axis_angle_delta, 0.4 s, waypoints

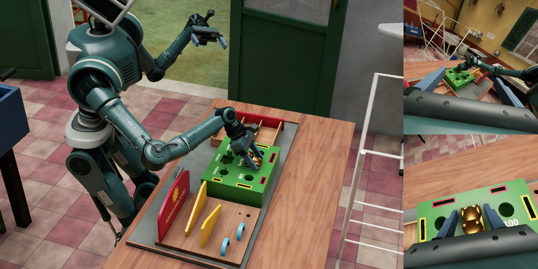R 605 -205 903, 57 -17 -81, -28 -96 1, 59. L 411 221 1160, 34 -94 -7, -91 -35 23, 110. Base. Camera 523 -1678 2034, -7 82 -57, 100 8 0

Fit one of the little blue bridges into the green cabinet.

right position: -0.3 -1.2 3.4; rotation: -0.02 0.02 -1.00 3.0
left position: 0.0 0.0 0.0
